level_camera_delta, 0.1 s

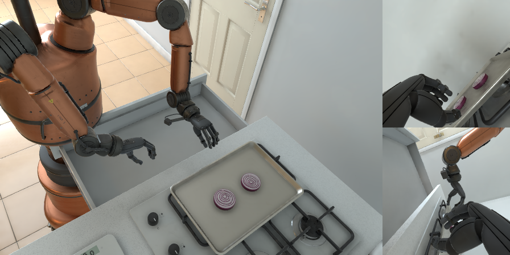R -84 813 581, 46 88 -12, 75 -31 58, 26, tips 13 20 104, 18 59 105, 3 58 105, -10 60 102. L 130 816 653, 42 70 -58, -42 72 56, 26, tips 12 -20 104, 18 -59 105, 3 -58 105, -10 -59 102. Camera 1839, 6 74 67, 100 -9 0

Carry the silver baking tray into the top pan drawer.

R500501501500500500501t500500500i500499500m500500500r500500500 L507514488499500499501t500500500i500500500m500500501r500500500
